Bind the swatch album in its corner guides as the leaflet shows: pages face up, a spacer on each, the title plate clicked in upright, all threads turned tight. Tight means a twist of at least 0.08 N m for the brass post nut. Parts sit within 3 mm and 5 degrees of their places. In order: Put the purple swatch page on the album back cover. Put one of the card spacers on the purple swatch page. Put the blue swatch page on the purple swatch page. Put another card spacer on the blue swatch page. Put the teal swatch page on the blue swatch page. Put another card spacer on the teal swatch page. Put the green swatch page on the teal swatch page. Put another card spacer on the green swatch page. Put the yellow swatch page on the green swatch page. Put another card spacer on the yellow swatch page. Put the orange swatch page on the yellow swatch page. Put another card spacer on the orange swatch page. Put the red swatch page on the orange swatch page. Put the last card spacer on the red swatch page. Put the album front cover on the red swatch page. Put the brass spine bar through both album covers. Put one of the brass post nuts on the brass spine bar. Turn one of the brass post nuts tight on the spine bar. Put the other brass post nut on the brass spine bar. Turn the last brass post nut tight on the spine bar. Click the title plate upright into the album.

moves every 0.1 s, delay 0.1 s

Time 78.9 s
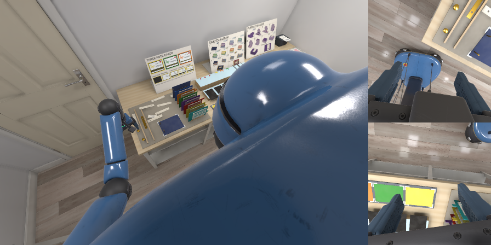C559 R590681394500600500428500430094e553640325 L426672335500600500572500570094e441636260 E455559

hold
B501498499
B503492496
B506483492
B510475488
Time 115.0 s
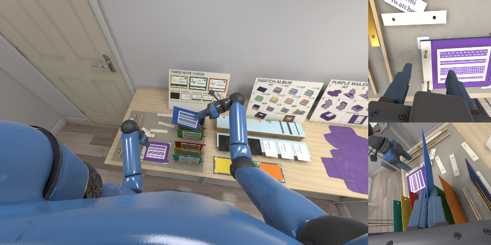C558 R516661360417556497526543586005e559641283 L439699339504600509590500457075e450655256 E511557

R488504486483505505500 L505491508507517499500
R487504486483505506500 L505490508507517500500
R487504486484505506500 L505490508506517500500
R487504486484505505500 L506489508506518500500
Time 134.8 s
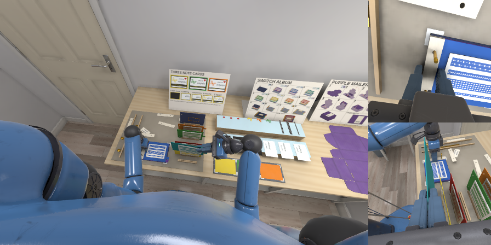C558 R517656312419557515515496599005e555655232 L436712334500600500599500487027e450655256 E511557

R493504519486505505500 L501475502501504500540
R492504521484506505500 L502478505502508499540
R493505522483505505500 L503484507503513499540
R493505522483505505500 L504488508505515499540
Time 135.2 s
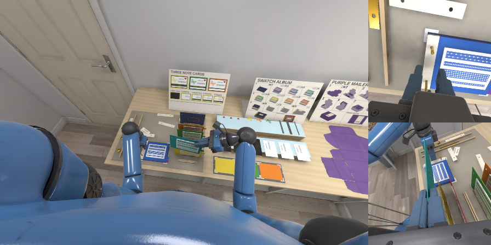C558 R514658320416554509521517596005e556655241 L436703335501600502598500480027e450655256 E511557

R492504522483506505500 L505491509506517499540
R492504522484506505500 L505491509506517499540
R492504522484506506500 L505490508506517499540
R492504522484506505500 L505490508506517500500
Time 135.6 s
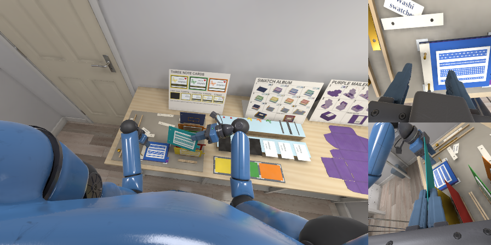C558 R511660330412548502526544586005e557653252 L439699339504599510590501456068e450655256 E511557

R492504522484506505500 L506491508506517500500
R492504523483506505500 L506490508506517500500
R493504523483505505500 L505489508506517501500
R493504521485505505500 L505489508507517501500
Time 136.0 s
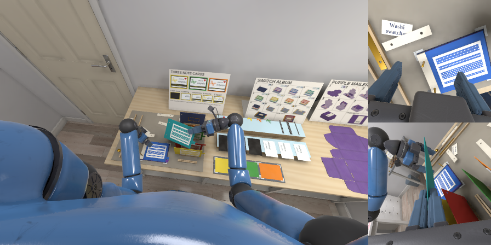C558 R507662340408540498528566569005e557651262 L441694343507598517575506434094e450655256 E511557

R494503519487505504500 L505490508507517501500
R496502513490504503500 L505489507507517501500
R498501507494502502500 L505489507507517502500
R499500503 L506489507507517502500
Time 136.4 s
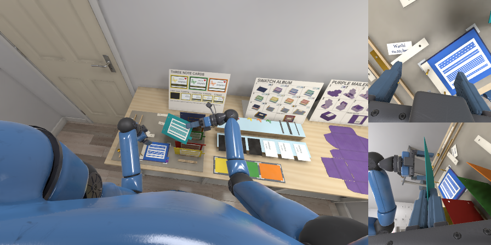C558 R505663348406533497527581552005e557648270 L443689346511596525555515418094e450655256 E511557

L506488507507516502500
L505488507508516503500
L506488506508516503500
L506488505508516503500
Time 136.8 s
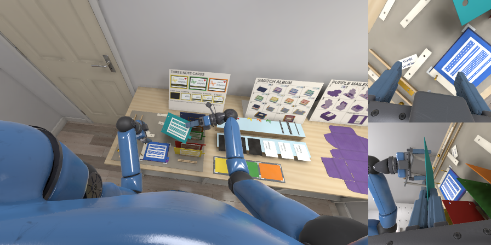C558 R504663349406533497527582550005e557647271 L446684350515593533531527409094e450655256 E511557

L506488506508516504500
L505488506508516504500
R499500500 L505487506508516504500
R495500501 L506487505508516504500
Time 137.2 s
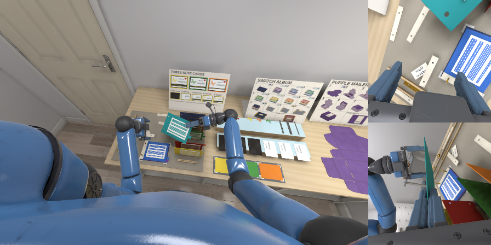C558 R504663349406533497527582550005e557647271 L448679352519590539506539408094e450655256 E511557

R490501502 L506487505508515505500
R479503505 L505487505509515505500
R468504508 L505487505509515505500
R461505509 L505488504508514505500
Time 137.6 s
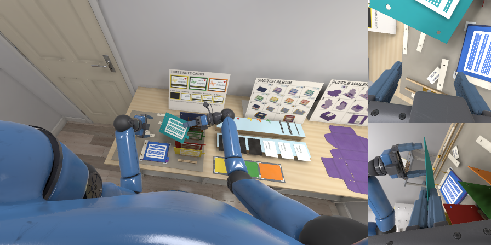C558 R497665351406533496526582550005e554646274 L451672355523585547478551417094e450655256 E511557

R459506509500501500500 L505489503508512504500
R461505509 L503492502506509503500
R465504508 L502495501503505502500
R476503506 L501497501501502501500
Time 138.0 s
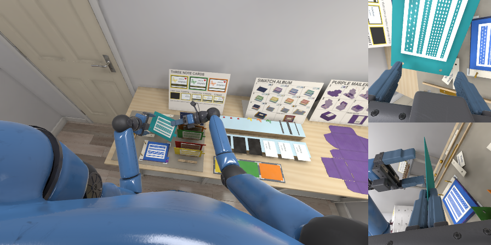C558 R482667355406533497527582550005e549644278 L453669356526582551463557427094e450655255 E511557

R487502503
R494500501
hold
hold
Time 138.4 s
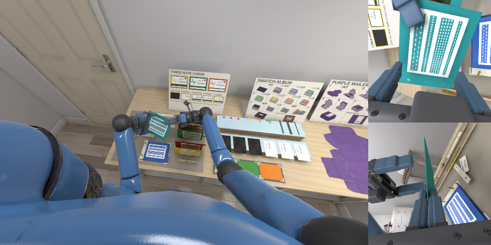C558 R474668357406533497527582550005e546642280 L453668356527582551461558428094e450655256 E511557

hold
L501503501500500499500
L502506503500501498500
L502509506500502497500
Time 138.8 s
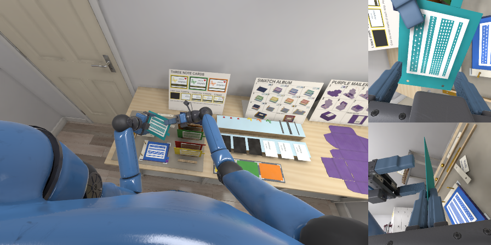C558 R474668357406533497527582550005e546642280 L454669357528581551462558428094e450655256 E511557

L503510507501502497500
L503509506501502498500
L502507504500501499500
L501504503
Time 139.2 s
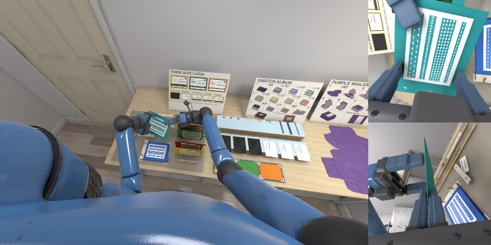C558 R474668357406533497527582550005e546642280 L455673360532580551462560430094e450655257 E511557

hold
hold
L500500499500500500476
hold
L500500500
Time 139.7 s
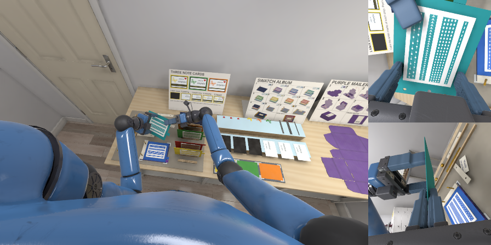C558 R474668357406533497527582550005e546642280 L455674360532580551462560430094e450655257 E511557

hold
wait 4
R500500500500500500517
hold
hold
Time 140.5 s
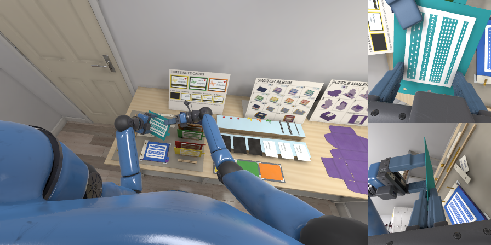C558 R474668357406533497527582550005e546642280 L455674360532580551462560430087e450655257 E511557

hold
hold
hold
hold
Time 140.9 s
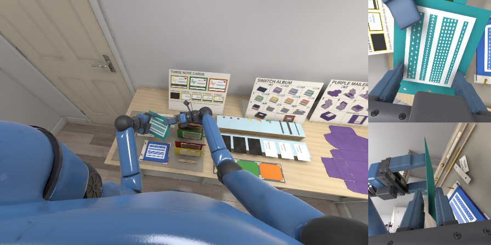C558 R474668357406533497527582550022e546642280 L455674360532580551462560430087e450655257 E511557

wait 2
R501499500
R506497500
R514495500
R523494500501499500500 L500503497498499500500
R531492499504499499500 L499509493494498501500
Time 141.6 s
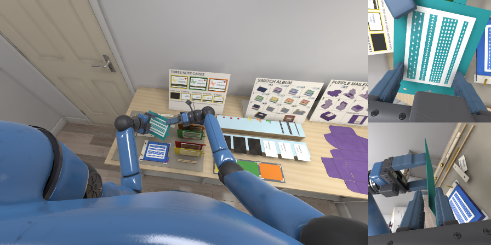C558 R479667357406533497527582550022e547643280 L455674360532580550462560429087e450655257 E511557

R534494498507498498500 L498516488490496502500
R533500496511496496500 L497522483487494503500
R532504495515494495500 L496525478485493504500
R531505495516494495500 L495524477484492505500
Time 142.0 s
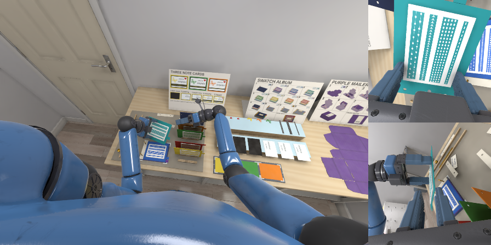C558 R493665355407538498528573562022e552644277 L454682354526589538466545418087e450655256 E511557

R530505494516494495500 L494522477484492506500
R530505494517494495500 L493520476484491506500
R531506495517494495500 L493518475485491507500
R531506494517494495500 L492516475486491508500
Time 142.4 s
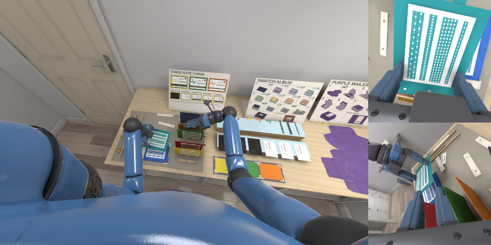C558 R507668353411545501527552581022e556646273 L451692343513597518475521406087e450655255 E511557

R531505495517494494500 L492515477487492507500
R530505495516495494500 L493515481489493506500
R530505495516495495500 L496514487493495504500
R530505495517494495500 L498511493497497502500
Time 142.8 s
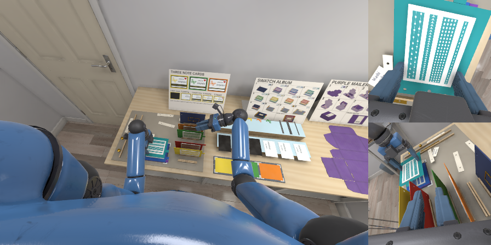C558 R523670350415553507522523595022e561649268 L447700333501600501485501401087e450655254 E511557

R530506495516494495500 L499508497499499501500
R529507496515495495500 L500504500
R523511496513496496500
R513518497508497497500
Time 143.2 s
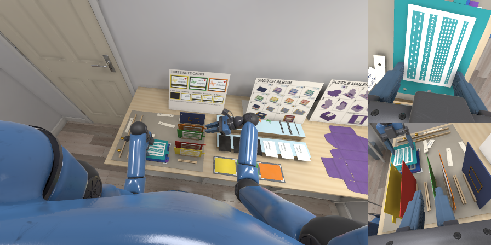C558 R534673349418556513516501599022e563650265 L447702333500600500486500401087e450655254 E511557

R505520499504498498500
R500517500
R499511500
R499505500
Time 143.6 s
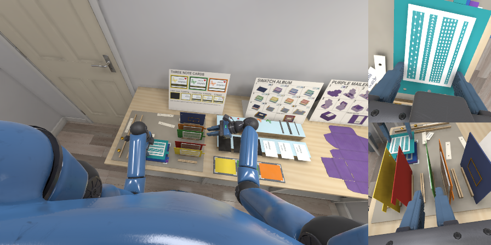C558 R536681348419557514513495599022e563650263 L447702333500600500486500401087e450655254 E511557

hold
hold
R500499500
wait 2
R498501501
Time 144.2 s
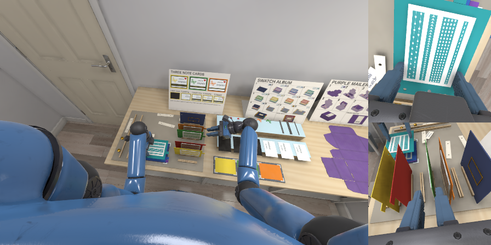C558 R536682348419557514514495599022e563650263 L447702333500600500486500401087e450655254 E511557

R494504502 L500500499
R490507503 L500502499
R486509504 L500503500500500501500
R483511504 L500505500
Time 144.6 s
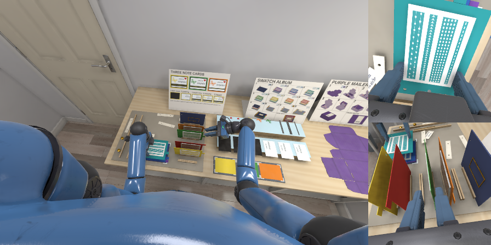C558 R532685349419557514514496599022e562650263 L447703333500600500486500401087e450655254 E511557

R483512504 L500507500
R484512503 L499511500
R485510502 L500514500
R489507502 L500514500
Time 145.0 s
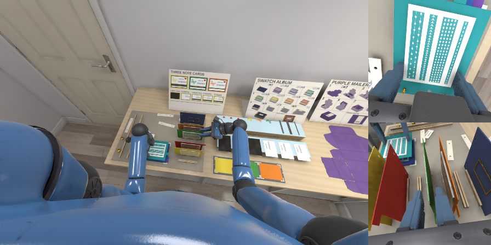C558 R525689351419557514513496599022e560650264 L447707333500600500486500401087e450655253 E511557

R493505501 L500512499
L500508500
L500504500
L500501500
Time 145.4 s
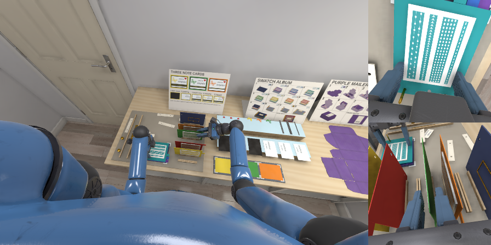C558 R523691351419557514514496599022e560650264 L447712333500600500486500401087e450655253 E511557

hold
R500500500500500500478 L500499500500500500510
hold
L500500500
hold
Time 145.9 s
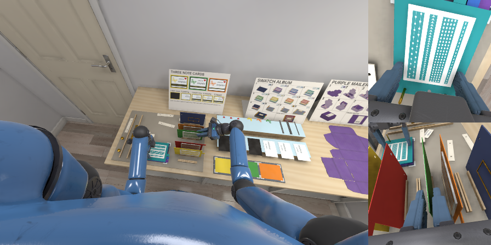C558 R523691351419557514514496599008e560650264 L447712333500600500486500401094e450655253 E511557

R500499500
hold
hold
hold
hold
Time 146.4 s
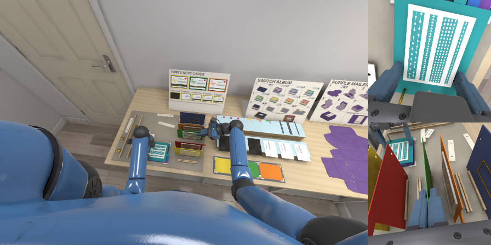C558 R523691351419558513513496599005e560650265 L447712333500600500486500401094e450655253 E511557

hold
R500499500
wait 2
R500495500 L500494500
R500490500 L500487500
R500483500 L502481505500501500500
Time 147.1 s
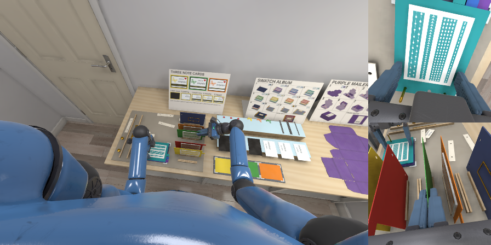C558 R522690351419558513513496599005e559650264 L447710333500600500486500401094e450655253 E511557

R500476500501501500500 L505479512500501500460
R500467499 L511485525500502500460
R500461500 L516493536500503500460
R500458501500500501500 L519497544499504500460
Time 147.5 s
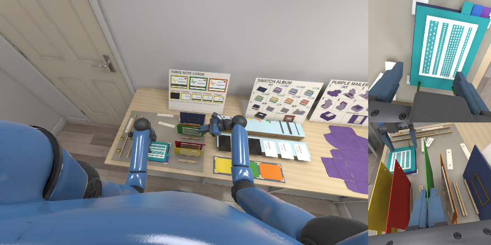C557 R523677351420558514514495599005e559650264 L451703341499600500484500401083e450655260 E511557

R500458501 L521499548500505500460
R500461500 L522500549500505499471
R500467500500500500500 L521500548500504499500
R500478500 L520501546501504500500
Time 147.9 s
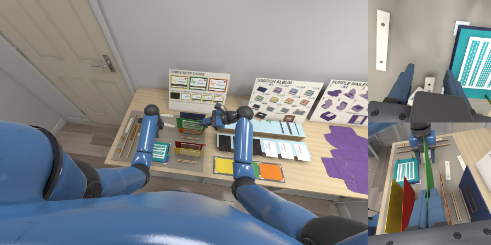C558 R523658351420557515515495599005e560649267 L461703365500600499476499403039e453650286 E511557

R500489500 L519504543501504500500
R500496499 L516510535501503500500
L512514526501502499500
L507513515
